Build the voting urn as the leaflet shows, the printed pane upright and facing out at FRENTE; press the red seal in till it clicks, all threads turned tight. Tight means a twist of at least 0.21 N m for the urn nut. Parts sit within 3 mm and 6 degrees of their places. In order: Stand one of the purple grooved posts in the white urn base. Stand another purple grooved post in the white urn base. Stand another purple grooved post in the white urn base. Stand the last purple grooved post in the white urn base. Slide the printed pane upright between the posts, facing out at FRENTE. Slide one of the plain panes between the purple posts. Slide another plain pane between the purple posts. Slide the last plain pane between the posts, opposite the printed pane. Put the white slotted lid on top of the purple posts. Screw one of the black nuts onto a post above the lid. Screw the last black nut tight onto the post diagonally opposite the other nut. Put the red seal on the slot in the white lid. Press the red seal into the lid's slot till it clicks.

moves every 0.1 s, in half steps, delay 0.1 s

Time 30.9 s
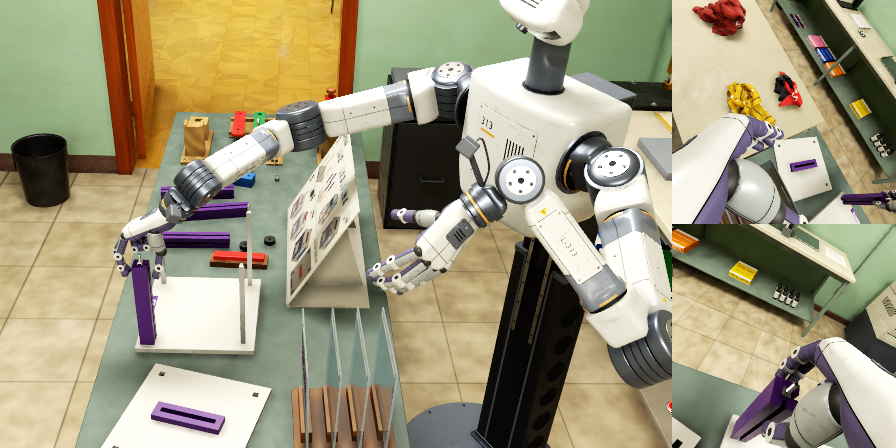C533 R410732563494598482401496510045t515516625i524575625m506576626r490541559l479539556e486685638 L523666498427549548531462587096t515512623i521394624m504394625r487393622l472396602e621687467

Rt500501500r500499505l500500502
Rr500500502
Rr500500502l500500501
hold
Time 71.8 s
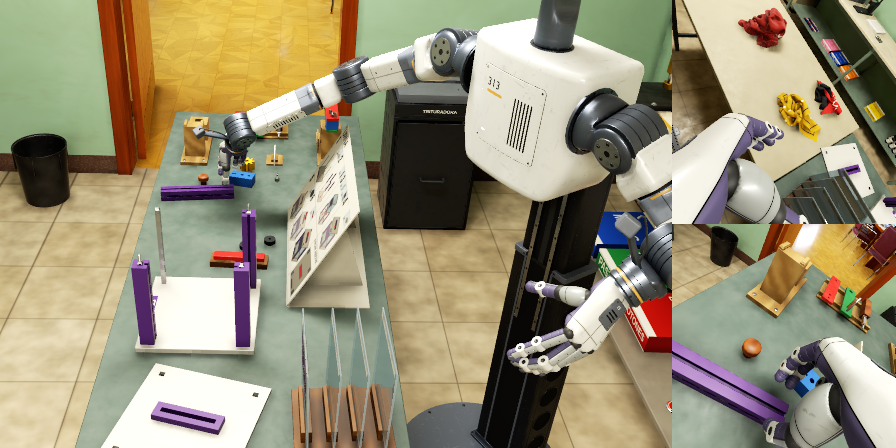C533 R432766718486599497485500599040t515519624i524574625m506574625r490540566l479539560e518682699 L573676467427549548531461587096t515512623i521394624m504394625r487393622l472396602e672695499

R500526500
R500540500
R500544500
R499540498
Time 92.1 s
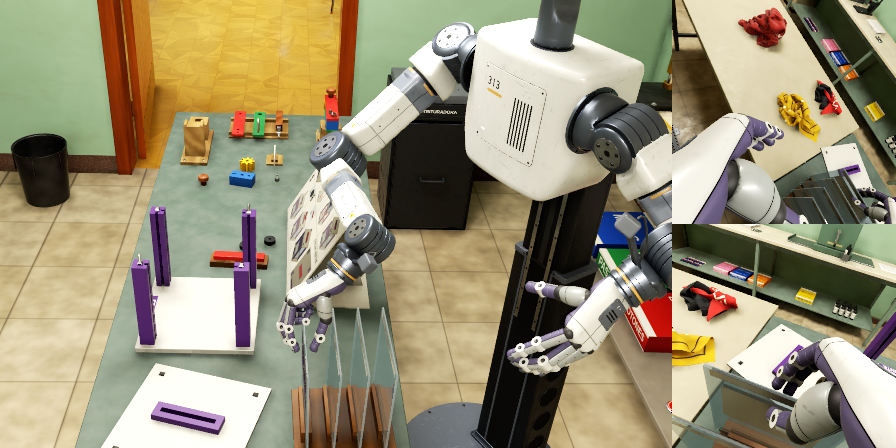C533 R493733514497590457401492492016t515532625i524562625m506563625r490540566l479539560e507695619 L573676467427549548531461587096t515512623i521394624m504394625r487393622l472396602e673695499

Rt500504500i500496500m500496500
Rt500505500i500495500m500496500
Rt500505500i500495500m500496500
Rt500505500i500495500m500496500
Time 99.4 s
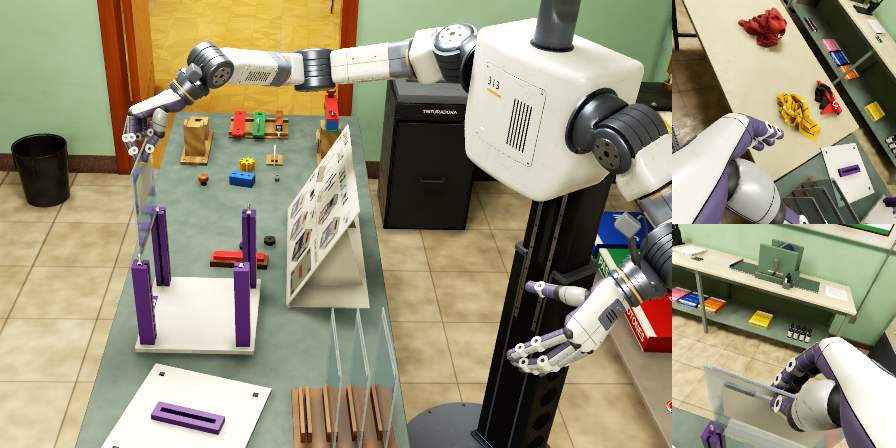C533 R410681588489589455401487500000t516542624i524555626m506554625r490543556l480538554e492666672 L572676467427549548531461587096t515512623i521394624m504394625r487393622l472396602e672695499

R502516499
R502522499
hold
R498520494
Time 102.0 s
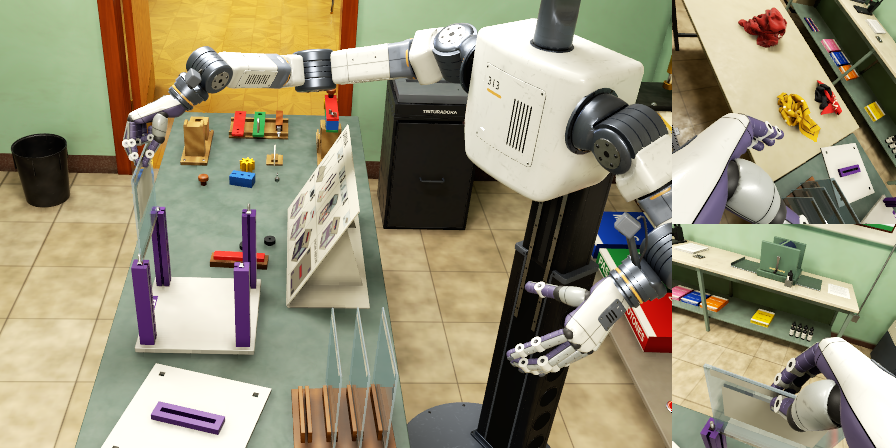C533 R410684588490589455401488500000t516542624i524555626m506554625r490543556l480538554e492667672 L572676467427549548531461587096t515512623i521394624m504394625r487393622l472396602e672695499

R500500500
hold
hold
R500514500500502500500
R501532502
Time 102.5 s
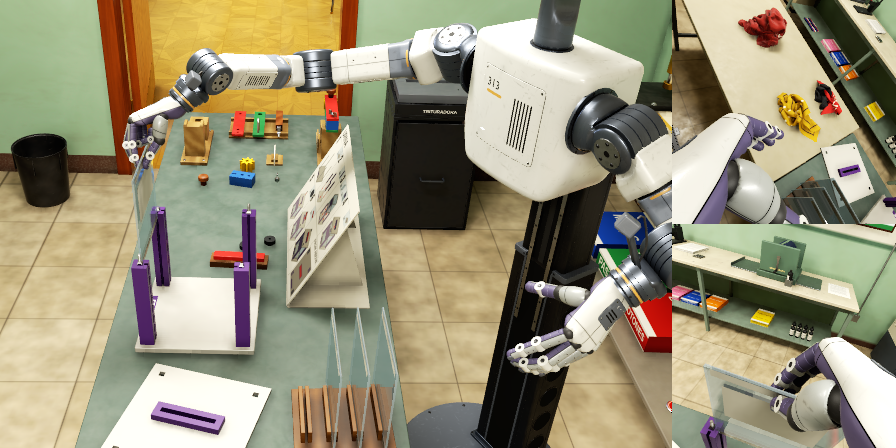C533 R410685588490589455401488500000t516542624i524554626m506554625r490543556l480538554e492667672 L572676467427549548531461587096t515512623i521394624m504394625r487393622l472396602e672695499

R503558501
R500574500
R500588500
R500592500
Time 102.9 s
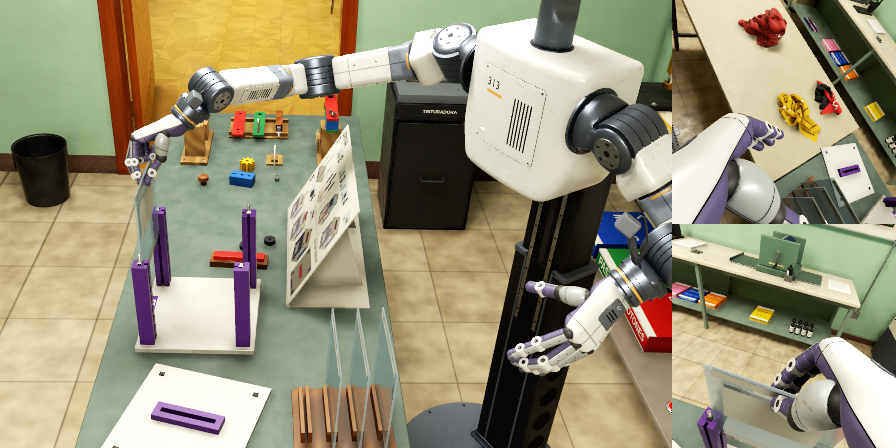C533 R410697588490589455401488500000t516542624i524554626m506554625r490543556l480538554e494671673 L572676467427549548531461587096t515512623i521394624m504394625r487393622l472396602e672695499

R501596502
R500596500
R502594499e511528491
R500590500
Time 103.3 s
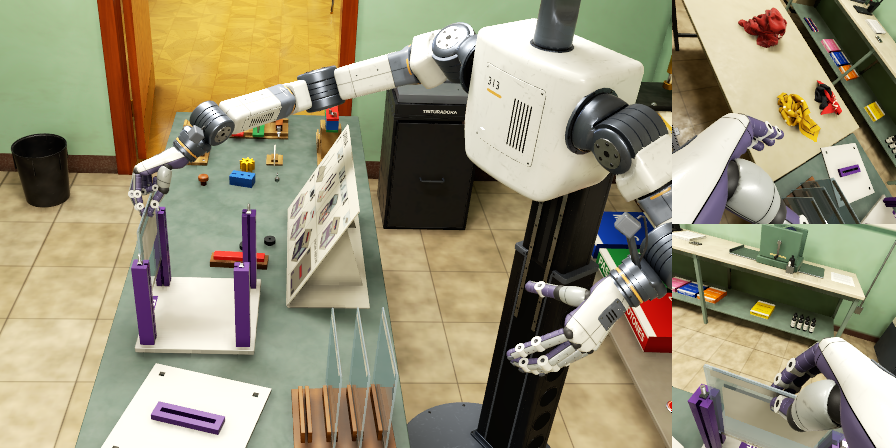C533 R410715588490589455401488500000t516542624i524554626m506554625r490543556l480538554e496678672 L572676467427549548531461587096t515512623i521394624m504394625r487393622l472396602e672695499

R501572502
R501556502
R500536500
R500528500
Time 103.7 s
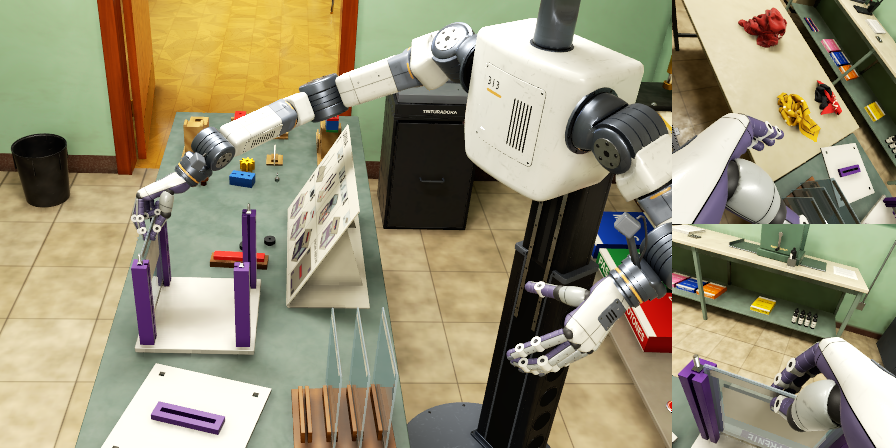C533 R410729589489589455401488500000t516542624i524554626m506554625r490543556l480538554e498682670 L572676467427549548531461587096t515512623i521394624m504394625r487393622l472396602e673695499

R502514499
hold
R501502502502500499500
hold
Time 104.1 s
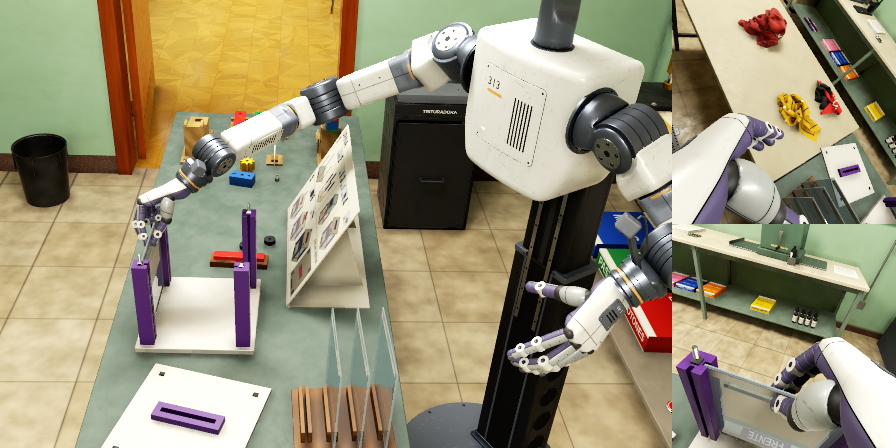C533 R410731588489588455401488500000t516542624i524554626m506554625r490543556l480538554e499684669 L573676467427549548531461587096t515512623i521394624m504394625r487393622l472396602e673695499

hold
Rt503527487i497485493m499487492l500500501
Rt499500500i500499500m500499500l500500501
Rt500498500i499502500m499502500l501500500
Rt499496500i499504500m498504500l501500500
Rt499489499i499509499m500510499r500499502l500500501
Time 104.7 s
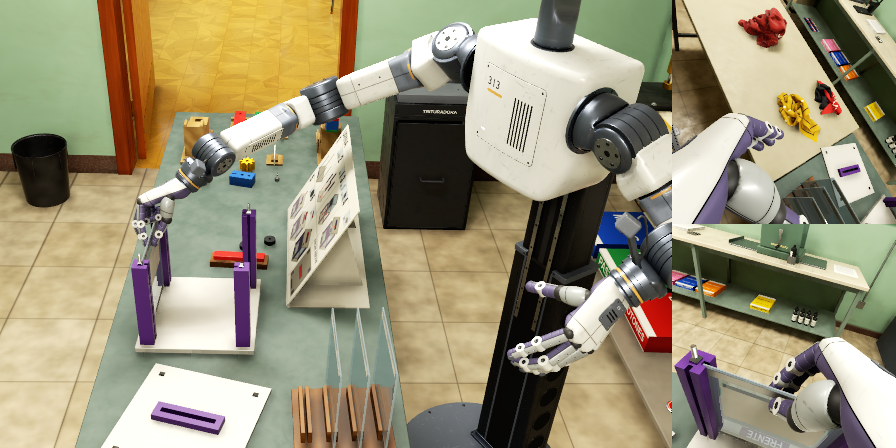C533 R410731589490589455401489500001t516540625i525556626m507556625r490543556l479538554e498683669 L573676467427549548531461587096t515512623i521394624m504394625r487393622l472396602e673695499

Rt499486499i499512499m500513500r500497503l500500503
Rt499490500i500507500m500507501r500498506
Rt500496500i500502500r500499504
Rm500498500l500500501
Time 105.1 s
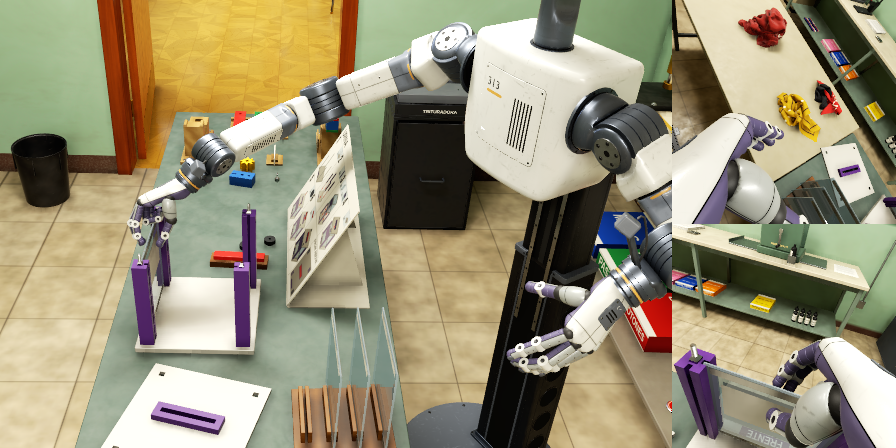C533 R410731589490589455401489500024t515528624i523567625m506567625r490541559l479538557e499684669 L572676467427549548531461587096t515512623i521394624m504394625r487393622l472396602e672695499

Rr500500502l500500501
Rr500500502
Rr500500502l501501501
Rr500500502
Rr500500503l500501501
R500486500r500500503
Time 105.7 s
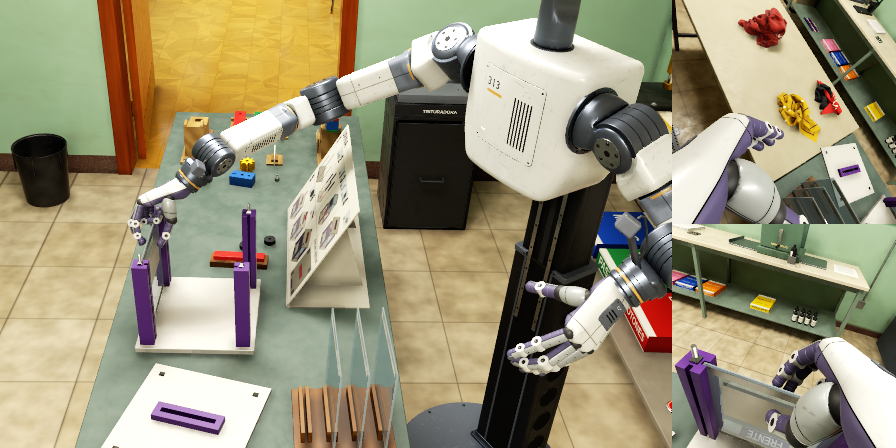C533 R410731588490589455401489500023t515528624i524566625m506566625r490541563l479538558e499684669 L573676467427549548531461587096t515512623i521394624m504394625r487393622l472396602e672695499

R500466500r500500503
R508440494499492503500
R524424489502482506500
R549438477503466512500r500500499
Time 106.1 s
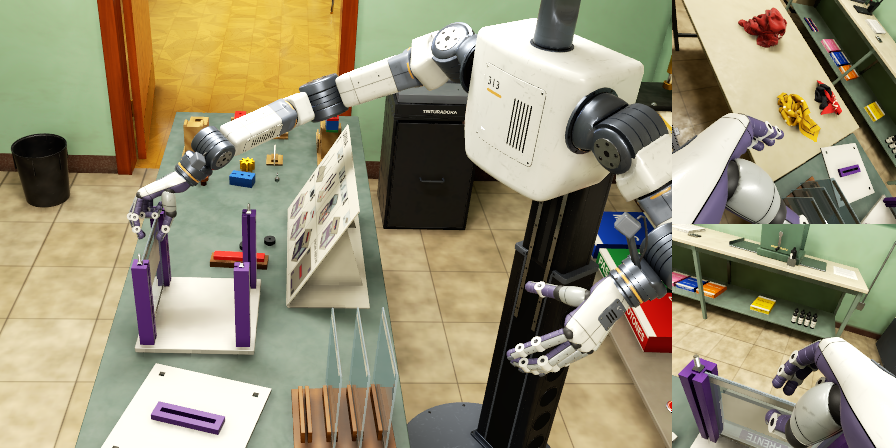C533 R411726588490589455401488499023t515528624i524566625m506566625r490540567l478539559e498682670 L572676467427549548531461587096t515512623i521394624m504394625r487393622l472396602e673695499

R572468467506452516500r500500499
R585494458504442517500e507478539
R590498454502440518500
R594496449501438519500
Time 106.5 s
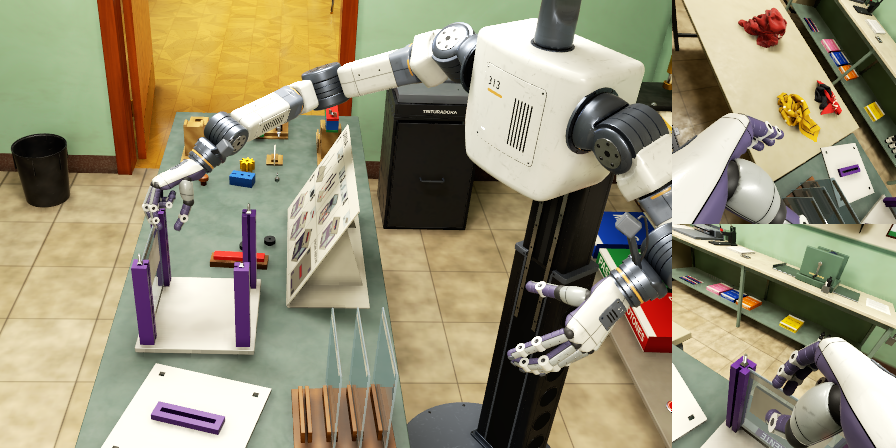C533 R423717582494589455407479471023t515528624i524566625m506566625r490540566l478539559e499677677 L573676467427549548531461587096t515512623i521394624m504394625r487393622l472396602e672695499

R599496446501438519500
R598494444499438520500
R601492442499438520500
R600492441496438519500
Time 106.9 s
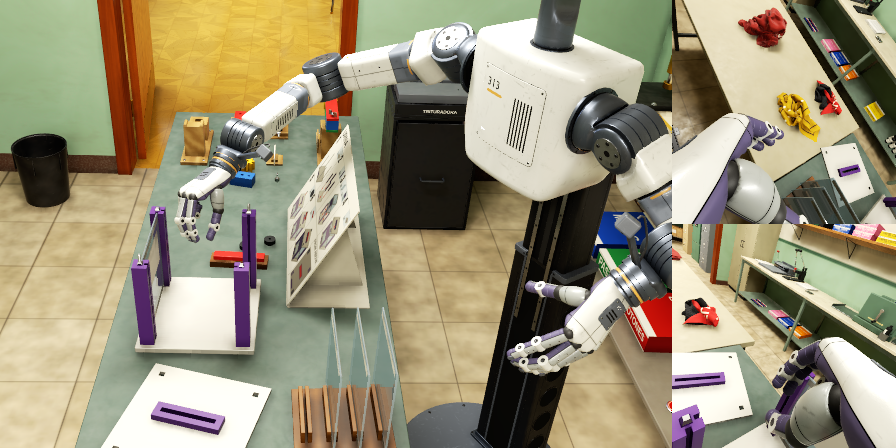C533 R442717573501589455429469437023t515528624i524566625m506566625r490540566l478539559e499674681 L573676467427549548531461587096t515512623i521394624m504394625r487393622l472396602e672695499

R601494439496438519500
R602494437496440519500
R603496438496440522500
R602494437493438522500
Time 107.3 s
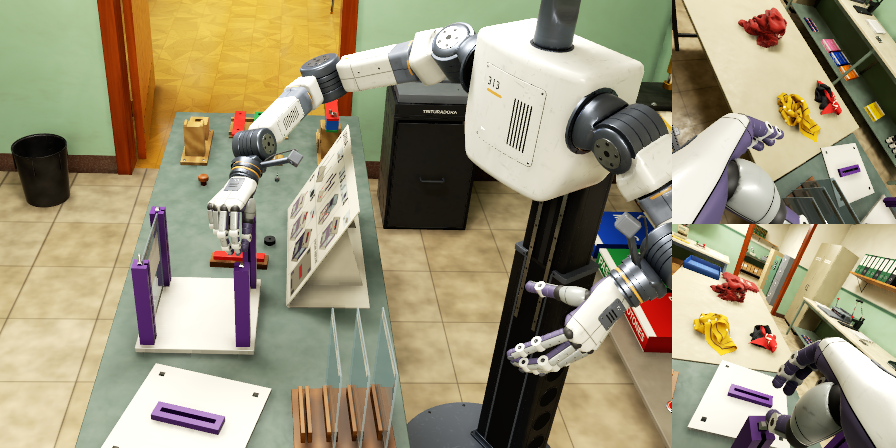C533 R462715561507589455465460415023t515528624i524566625m506566625r490540566l478539559e498675679 L572676467427549548531461587096t515512623i521394624m504394625r487393622l472396602e672695499

R599496439493438522500
R594498439494440523500
R594500439494440523500e493526435
R590502440492442524500e492522431
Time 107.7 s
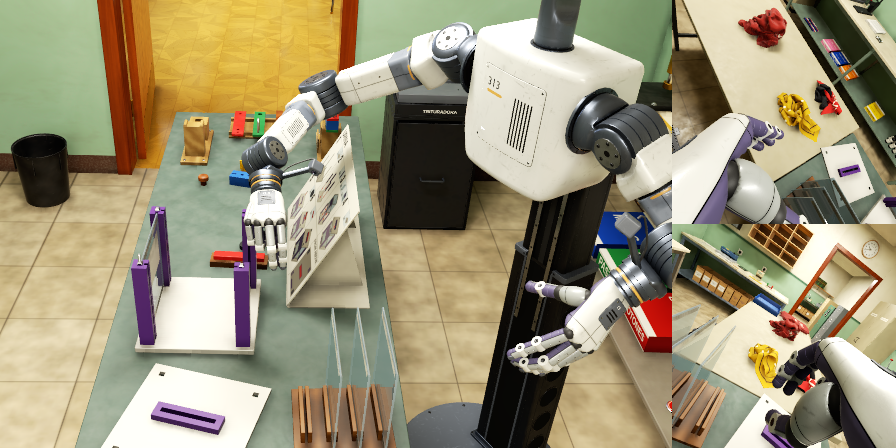C533 R481714549512589455507454411023t515528624i524566625m506566625r490540566l478539559e498682669 L573676467427549548531461587096t515512623i521394624m504394625r487393622l472396602e672695499

R588502441492442524500
R586506445493442526500
R582506446492440527500
R578508448492440527500
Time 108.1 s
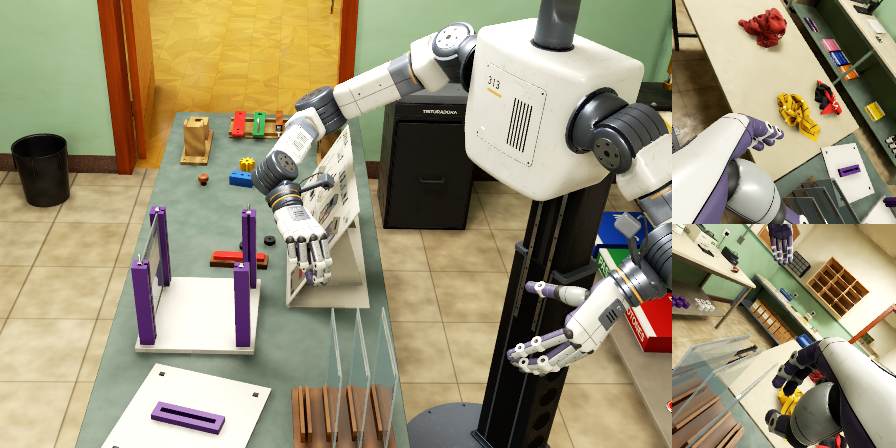C533 R499715538514589456547455424023t515528624i524566625m506566625r490540566l478539559e496686655 L573676467427549548531461587096t515512623i521394624m504394625r487393622l472396602e673695499

R575510450493442526500
R570510453493444529500e497494413
R568512454493444529500e499488412
R562514456494444531500
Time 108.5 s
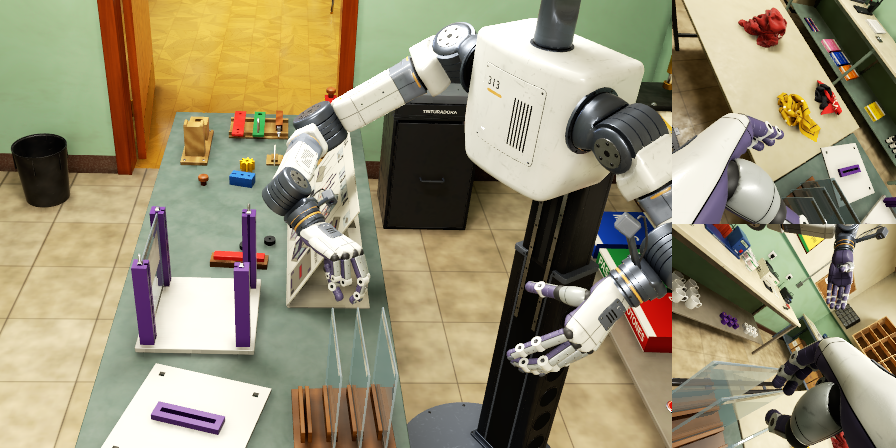C533 R514717529515589457580463452023t515528624i524566625m506566625r490540566l478539559e496687638 L572676467427549548531461587096t515512623i521394624m504394625r487393622l472396602e673695499

R559516458494444531500
R554518462494448531500
R550518467494452528500
R538514474496460522500
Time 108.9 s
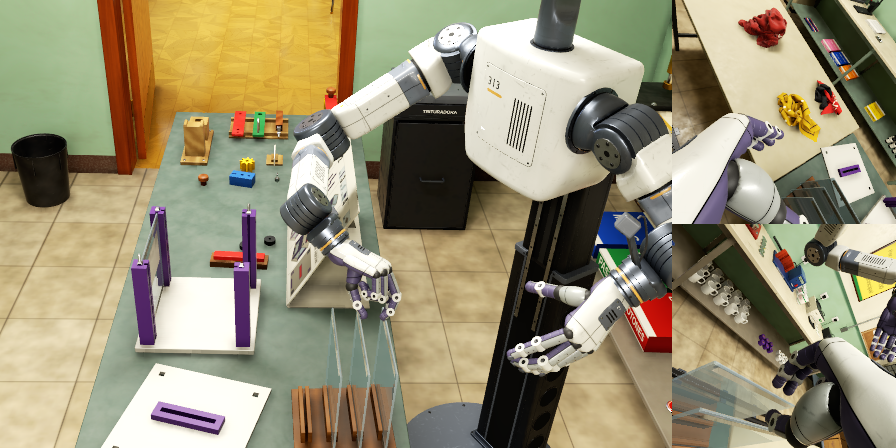C533 R525720521513590458597480487023t515528624i524566625m506566625r490540566l478539559e498684621 L572676467427549548531461587096t515512623i521394624m504394625r487393622l472396602e672695499

R527510482498472516500
R513506491498484508500
R507502496
R500500500
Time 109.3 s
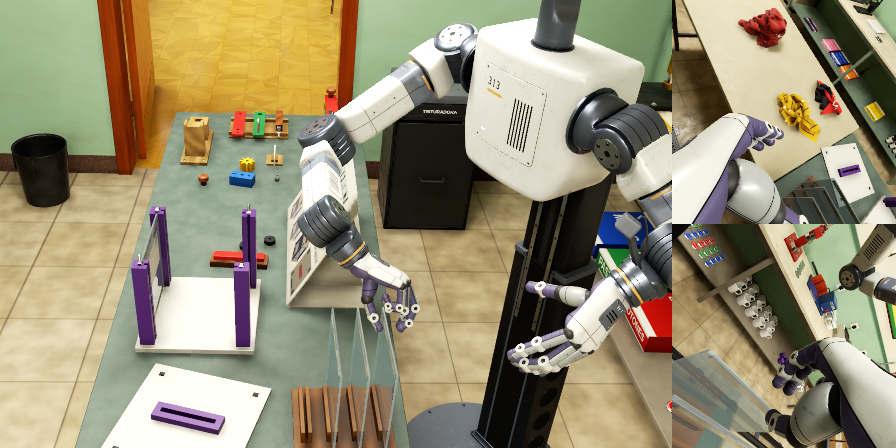C533 R531722517511590458599492508023t515528624i524566625m506566625r490540566l478539559e500682612 L573676467427549548531461587096t515512623i521394624m504394625r487393622l472396602e672695499

hold
hold
R500512500
R500526500
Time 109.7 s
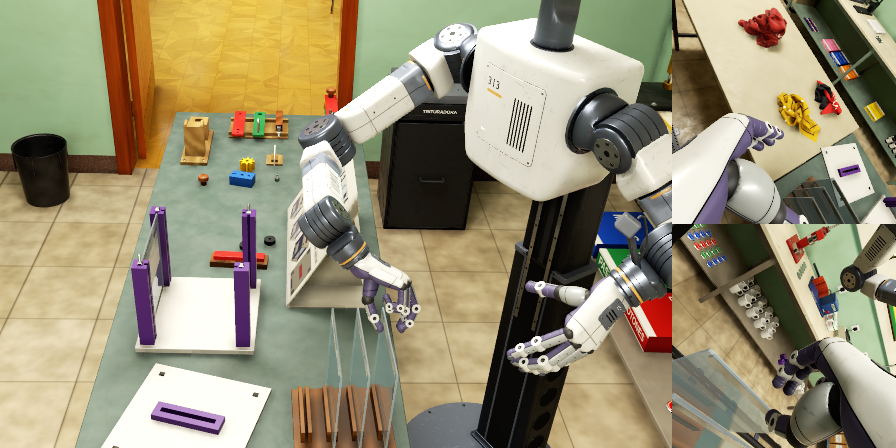C533 R531722517511590458599492508023t515528624i524566625m506566625r490540566l478539559e500682612 L573676467427549548531461587096t515512623i521394624m504394625r487393622l472396602e672695499

R501540502
R503544501
R500542500e506510498
R502532499
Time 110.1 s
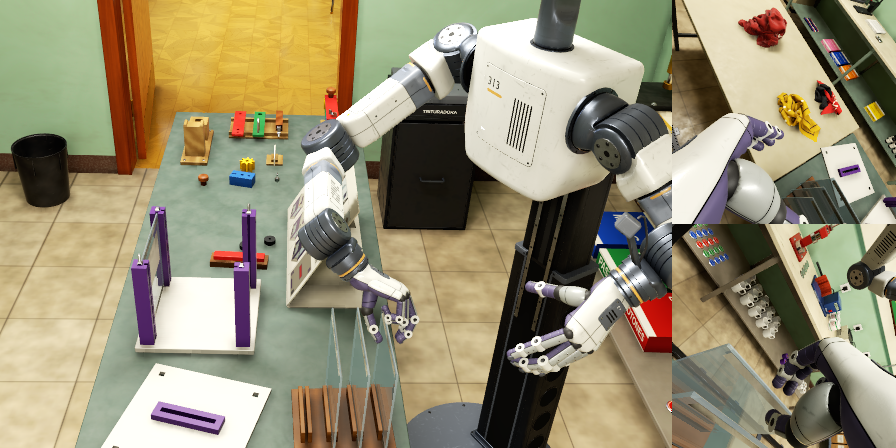C533 R531728517511590458599492508023t515528624i524566625m506566625r490540566l478539559e502685612 L573676467427549548531461587096t515512623i521394624m504394625r487393622l472396602e672695499

R500518500
hold
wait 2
Rt500504500i500495500m500495500
hold
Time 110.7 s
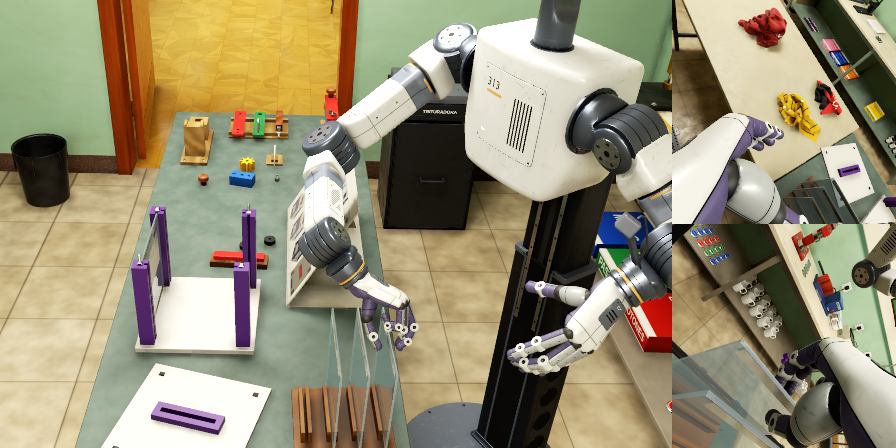C533 R531733517511590458599492508023t515528624i524566625m506566625r490540566l478539559e503686612 L573676467427549548531461587096t515512623i521394624m504394625r487393622l472396602e672695499

Ri500495500m500495500
Rt500503500i500495500m500495500
Rt500503500i500495500m500495500
Ri500495500m500495500
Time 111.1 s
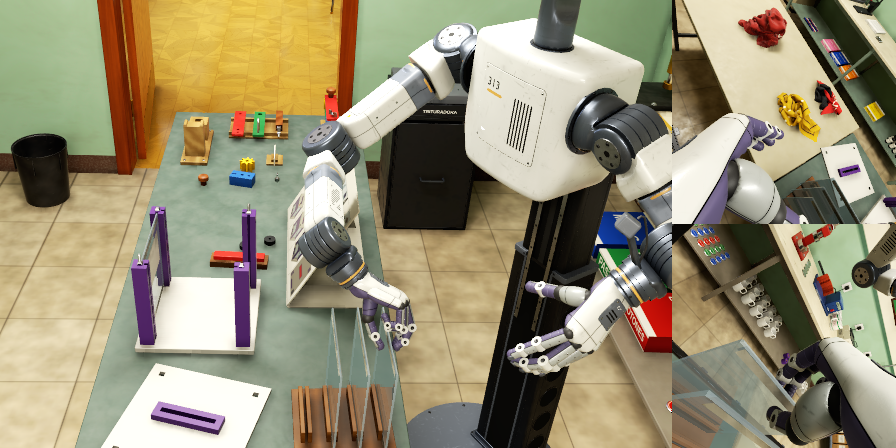C533 R531733517511590458599492508013t515532624i524560625m506560625r490540566l478539559e502686612 L573676467427549548531461587096t515512623i521394624m504394625r487393622l472396602e672695499

Rt500503501i500495500m500495500
Rt499503500i500495500m500495500
Rt499504500i500495500m500495500
Rt500506500
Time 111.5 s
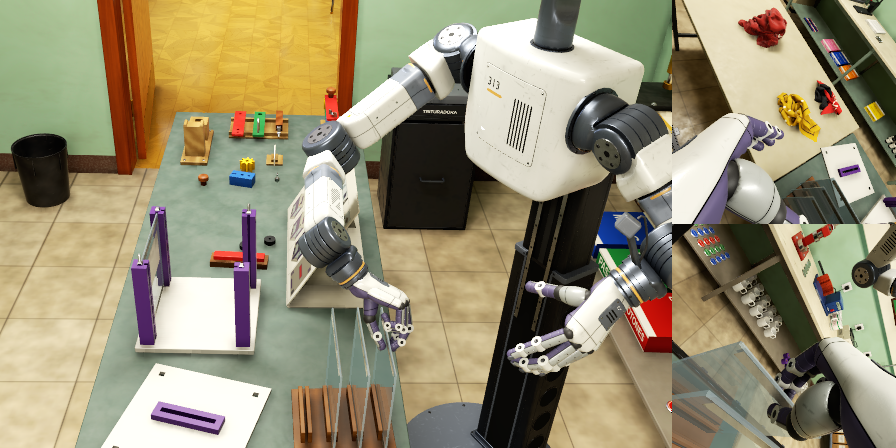C533 R531733517511590458599492508004t515535625i524554626m506553626r490540566l478539559e502686612 L573676467427549548531461587096t515512623i521394624m504394625r487393622l472396602e672695499

Rt501511497i499495498m499495497
Rt504530486i496486493m498486491r500500497l500501498
Rt507545471i493478487m498478484l501500497
Rt508547466i493476485m497476482r500500497l501501497
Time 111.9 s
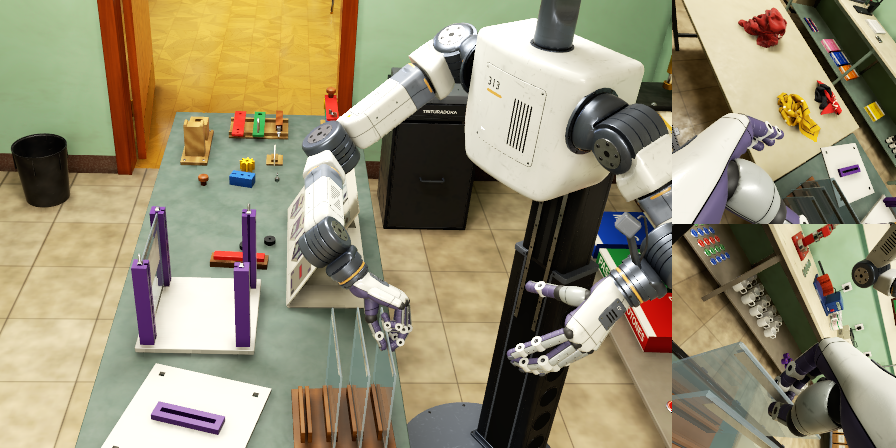C533 R531733517511590458599492508000t515538625i524551625m507552625r490540565l478539559e502686612 L573676467427549548531461587096t515512623i521394624m504394625r487393622l472396602e672695499

R500500500t508548466i492474485m496475482r500500497l501501498
Rt508547467r500500497l501501498
Rr500500497l500500498
Rr500500497l500500498
hold
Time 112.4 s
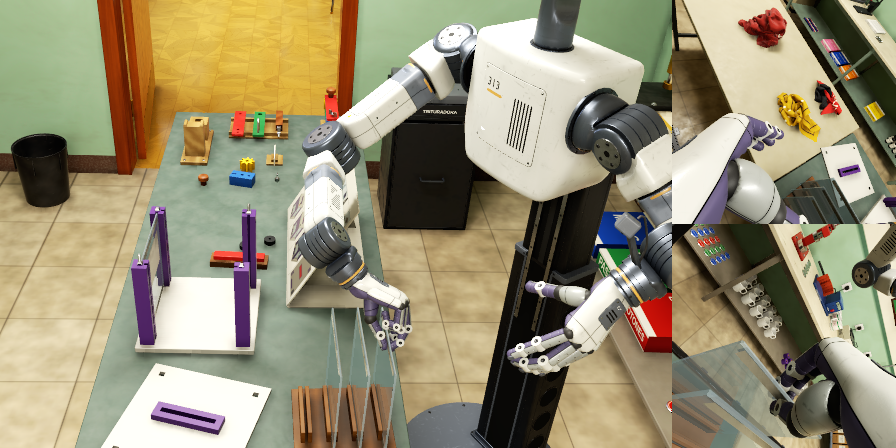C533 R531733517511590458599492508000t515539624i523551625m506551625r490540560l479540554e503686612 L573676467427549548531461587096t515512623i521394624m504394625r487393622l472396602e672695499

R500496500r500501497l500501498
R500482500
R500464500
R501448502r499501499l500501499
R504438502501500502500
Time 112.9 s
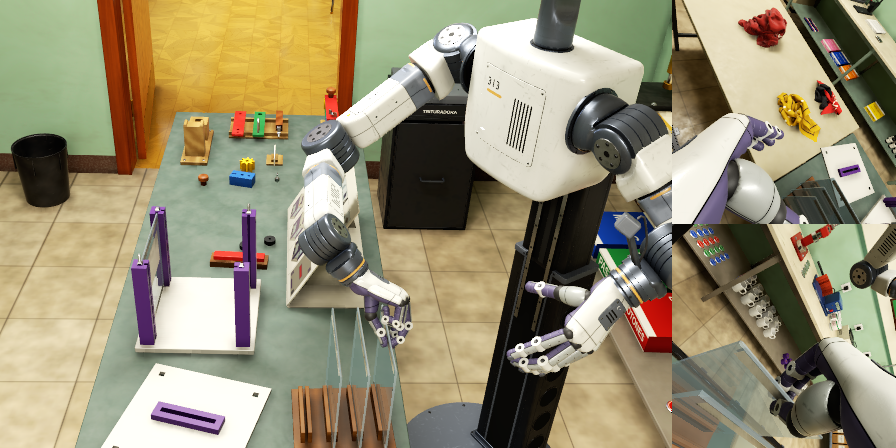C533 R531730517511590458599492508000t515539624i523551625m506551625r490541557l479541552e502685612 L572676467427549548531461587096t515512623i521394624m504394625r487393622l472396602e672695499

R511424505502504503500
R518412512504510507500r500501499
R526402521507516510500e468452514
R533394528508522512500e467442515
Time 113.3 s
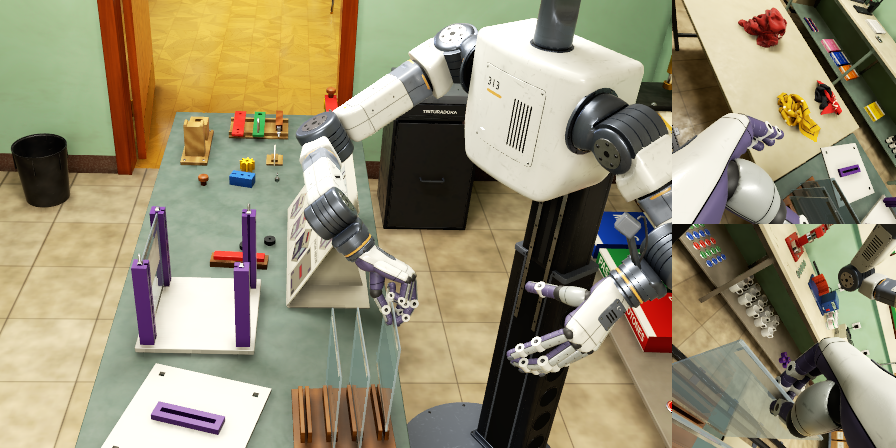C533 R532719517509591459600493507000t515539624i523551625m506551625r490542557l478542551e498680612 L572676467427549548531461587096t515512623i521394624m504394625r487393622l472396602e672695499

R533390535508524509500e466438518
R527388540508528504500
R510390544507530500500
R494392545504532499500
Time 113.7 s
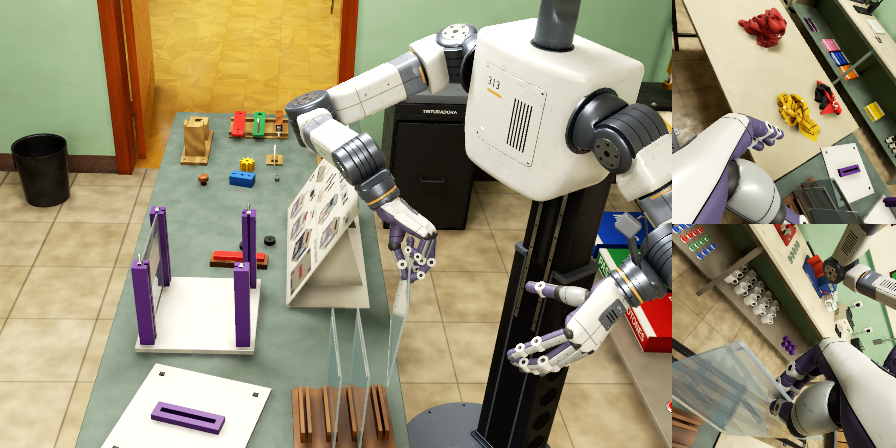C533 R538696524496593464599500490000t515539624i523551625m506551625r490542556l478542551e492669616 L573676467427549548531461587096t515512623i521394624m504394625r487393622l472396602e672695499

R471402550500536500500
R450414555497538499500
R427430556496538501500
R413448553494538502500e481468590
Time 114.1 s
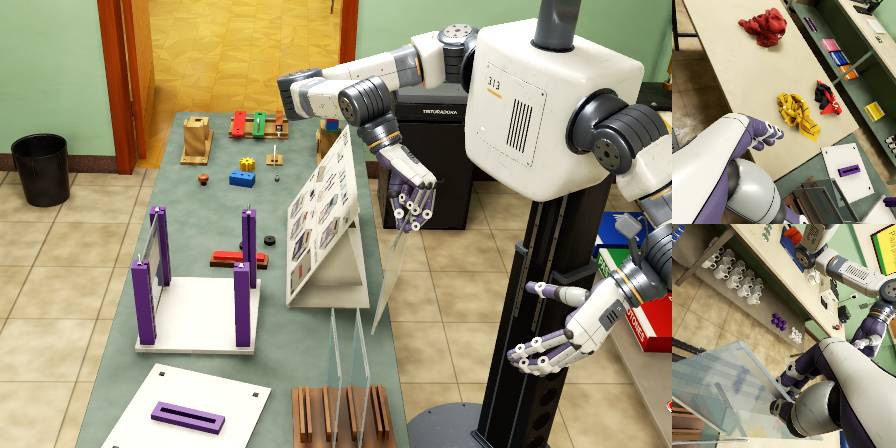C533 R533676534488593466594500467000t515539624i523551625m506551625r490542556l478542551e487659625 L573676467427549548531461587096t515512623i521394624m504394625r487393622l472396602e672695499

R401466549492536506500
R395480544492534506500
R390490540492532506500
R390498537494532506500
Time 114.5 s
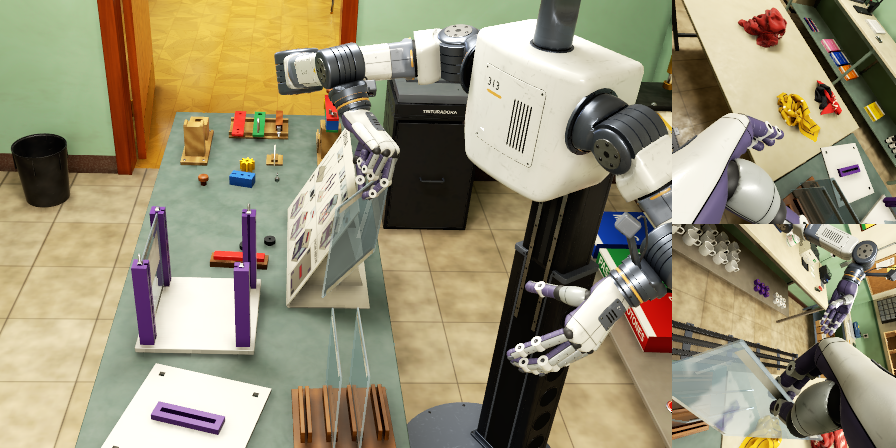C533 R515669543478591466584500445000t515539624i523551625m506551625r490542556l478542551e484655643 L572676467427549548531461587096t515512623i521394624m504394625r487393622l472396602e672695499

R391502534494532506500
R389506531494532506500
R387508529494532506500
R387510529494532506500
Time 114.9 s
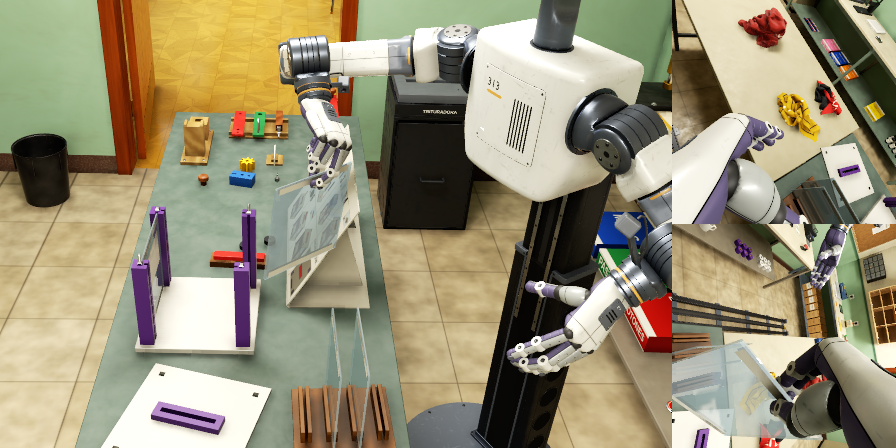C533 R493669550467589468570500429000t515539624i523551625m506551625r490542556l478542551e485655656 L572676467427549548531461587096t515512623i521394624m504394625r487393622l472396602e672695499

R388510527496532505500e507496536
R388510527498534504500
R387508525499538503500
R387506525500540500500
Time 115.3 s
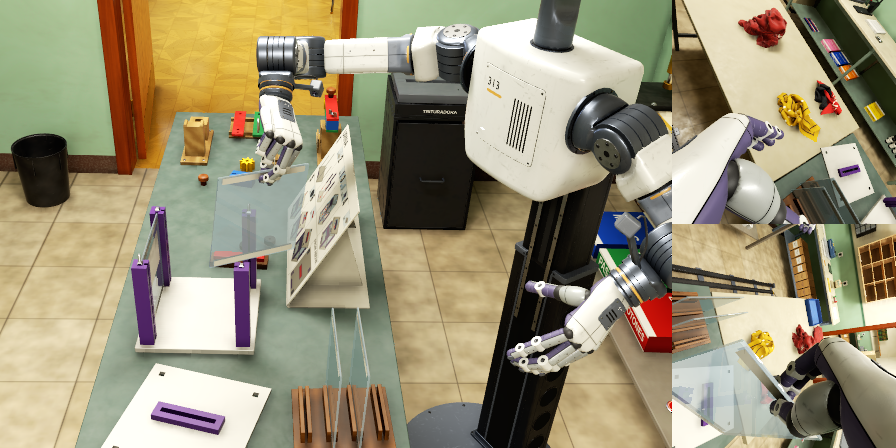C533 R473671555460587472555499417000t515539624i523551625m506551625r490542556l478542551e486655663 L572676467427549548531461587096t515512623i521394624m504394625r487393622l472396602e672695499

R387502522498544497500
R389496521496548493500
R401492521491550489500
R417490517488546489500
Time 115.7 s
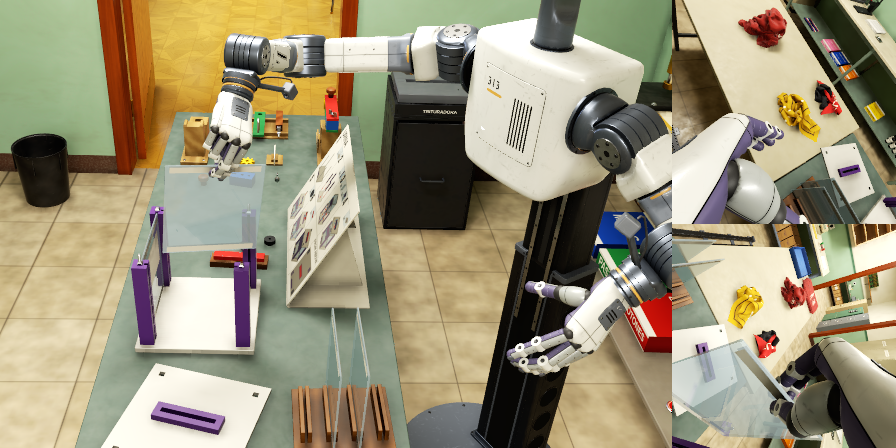C533 R451672560455588484530498405000t515539624i523551625m506551625r490542556l478542551e486655663 L572676467427549548531461587096t515512623i521394624m504394625r487393622l472396602e672695499

R446502512489532491500
R470514506492518496500
hold
R498506501
